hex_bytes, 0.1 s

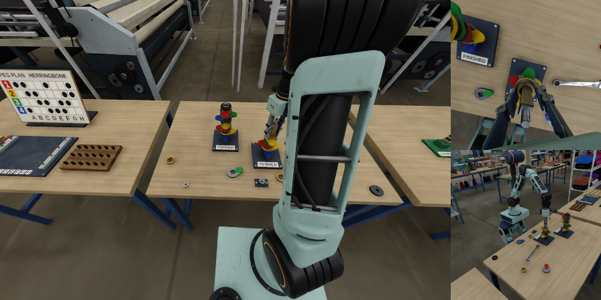R 209 483 483, 0 100 0, 89 0 46, 40. Base. Camera 1488, 0 78 62, 100 0 0

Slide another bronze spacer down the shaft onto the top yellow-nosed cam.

800800800800800800952800800800
